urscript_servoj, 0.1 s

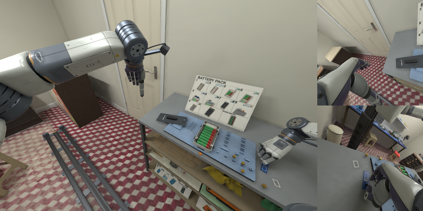R joints 60 95 -88 70 133 -92 -134, 273 -609 17, -1 5 -100, -17 98 5, 6, tips 17 32 106, 18 62 108, 6 43 74, -10 40 66, -21 39 60. L joints 111 11 -83 82 -106 91 -110, 589 -40 341, 0 0 -100, -100 0 0, 96, tips 15 12 123, 21 -106 124, 4 -106 125, -13 -107 122, -28 -104 102. Torso joints 683. Base. Camera 135 -20 561, 79 -18 -58, -23 -97 0
servoj([1.0390, 1.6622, -1.5351, 1.2260, 2.3276, -1.5992, -2.3448]) # right
rq_move(239) # right
set_thumb([0.017, 0.032, 0.106]) # right
set_index([0.018, 0.062, 0.108]) # right
set_middle([0.006, 0.043, 0.074]) # right
set_ring([-0.010, 0.040, 0.066]) # right
set_little([-0.021, 0.039, 0.060]) # right
servoj([1.9436, 0.1898, -1.4572, 1.4307, -1.8447, 1.5920, -1.9189]) # left
rq_move(0) # left
set_thumb([0.015, 0.012, 0.123]) # left
set_index([0.021, -0.106, 0.124]) # left
set_middle([0.004, -0.106, 0.125]) # left
set_ring([-0.013, -0.107, 0.122]) # left
set_little([-0.028, -0.104, 0.102]) # left
set_torso([0.683])
set_base([0.000, 0.000, 0.0000])

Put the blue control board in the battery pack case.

servoj([1.0374, 1.6569, -1.5372, 1.2205, 2.3285, -1.5960, -2.3474]) # right
rq_move(238) # right
set_middle([0.006, 0.043, 0.073]) # right
set_ring([-0.010, 0.040, 0.065]) # right
set_little([-0.021, 0.039, 0.059]) # right
